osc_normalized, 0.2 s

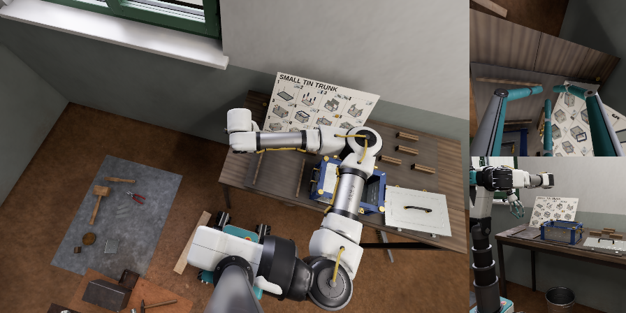R 489 52 128, 29 -19 -94, 91 -24 34, 26, tips 0 -19 199, 17 10 200, -17 10 199. Base. Camera 42 12 1054, 34 11 -93, 29 -96 0

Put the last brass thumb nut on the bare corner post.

[0.233, 0.123, -0.090, -0.056, -0.035, 0.083, 0.70, 0.000, 0.000, 0.000, 0.000, 0.000, 0.000, 0.000, 0.000, 0.000, 0.001, -0.002, 0.000]
